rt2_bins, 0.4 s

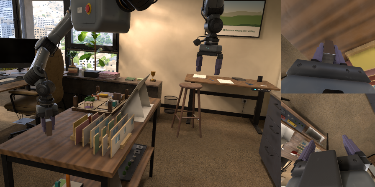R 367 -388 402, 0 0 -100, 0 -100 0, 94. L -249 86 69, 0 0 -100, 100 -7 0, 32. Base. Camera -552 -998 544, 62 74 -25, 78 -63 5

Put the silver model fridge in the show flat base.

0 128 128 128 128 128 128 0 142 146 129 128 128 120 254 128 128 128
